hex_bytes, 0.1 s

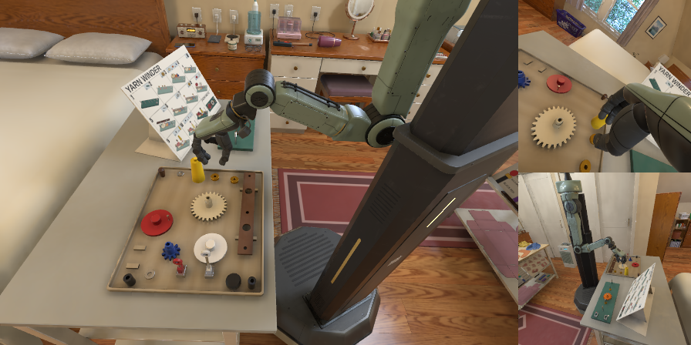R -110 495 551, 0 100 1, -98 0 21, 30, tips 20 31 148, 31 81 150, 8 81 150, -13 48 79. Base. Camera 630, 4 70 71, 100 -5 0

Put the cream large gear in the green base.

8F47EC82C7FA80E845B34800800800800800800800800800800800800800800800
